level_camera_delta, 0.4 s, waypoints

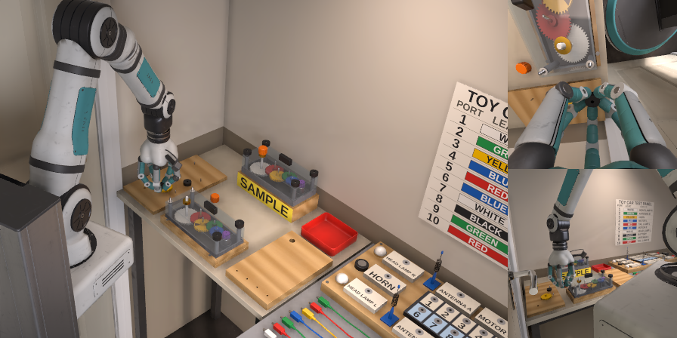R -187 1027 1363, 0 100 0, -94 0 33, 19, tips 0 -17 145, 16 -5 146, 10 14 146, -10 14 145, -17 -6 146. Base. Camera 1928, 4 58 82, 100 -7 0

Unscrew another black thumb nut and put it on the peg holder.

R485525520500590499486t500509495i487502493m489488491r507490493l514507492 B500500500
